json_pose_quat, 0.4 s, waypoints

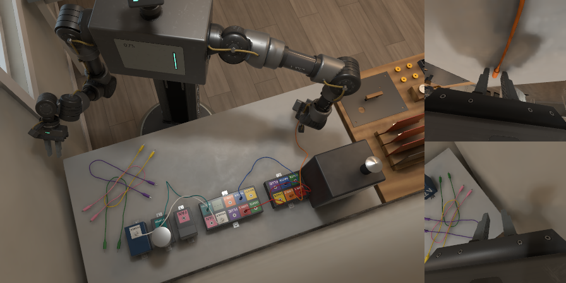R 410 -379 163, 65 0 -76, 0 -100 0, 26. L 0 630 18, -54 20 -82, -35 -94 0, 26. Base. Camera 741 256 1489, -33 -2 -94, -13 99 2
{"right": {"position": [0.410, -0.379, 0.163], "rotation": [0.001, -0.939, 0.002, -0.345], "gripper": 0.026}, "left": {"position": [0.000, 0.630, 0.018], "rotation": [0.051, -0.939, 0.168, 0.296], "gripper": 0.026}, "base": [0.000, 0.000, 0.000]}

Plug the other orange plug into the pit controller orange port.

{"right": {"position": [0.411, -0.380, 0.162]}, "left": {"position": [-0.001, 0.630, 0.016], "rotation": [0.051, -0.939, 0.168, 0.295], "gripper": 0.000}}
